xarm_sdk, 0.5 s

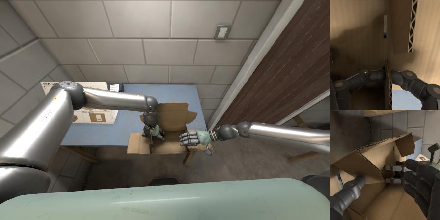R 367 -135 81, 1 86 -50, 0 50 86, 61, tips 0 -40 145, 23 38 147, 0 38 146, -23 38 147. L 438 66 19, -2 6 -100, 4 100 6, 0, tips 0 11 129, 23 -80 144, 0 -5 130, -23 -84 142. Base. Head -3 52. Camera 126 -4 707, 62 -3 -79, -5 -100 0
right.set_servo_cartesian([367.0, -135.1, 80.6, 120.2, 0.5, 179.4])
right.set_gripper_position(409)
right.move_thumb(0.0, -40.2, 145.1)
right.move_index(23.0, 38.2, 146.8)
right.move_middle(0.0, 38.2, 146.4)
right.move_ring(-23.0, 38.4, 147.1)
left.set_servo_cartesian([438.0, 65.9, 18.9, 176.4, -1.3, 177.6])
left.set_gripper_position(0)
left.move_thumb(0.0, 11.3, 128.8)
left.move_index(23.0, -80.1, 144.1)
left.move_middle(0.0, -4.6, 130.4)
left.move_ring(-23.0, -83.9, 142.3)
base.move(0.0, 0.0, 0.0)
head.move(-3.1, 51.9)

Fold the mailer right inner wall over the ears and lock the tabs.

right.set_servo_cartesian([356.2, -185.1, 78.3, 121.2, 0.3, 169.1])
right.set_gripper_position(408)
right.move_thumb(0.0, -40.2, 145.2)
right.move_index(23.0, 38.5, 146.9)
right.move_middle(0.0, 38.6, 146.5)
right.move_ring(-23.0, 38.8, 147.1)
left.set_servo_cartesian([438.4, 66.7, 5.6, 172.1, -0.7, 178.8])
left.move_thumb(0.0, 1.6, 123.3)
left.move_index(23.0, -78.0, 144.6)
left.move_middle(0.0, 11.4, 119.8)
left.move_ring(-23.0, -78.4, 145.2)
base.move(0.0, -0.1, 0.0)
head.move(-3.2, 51.8)
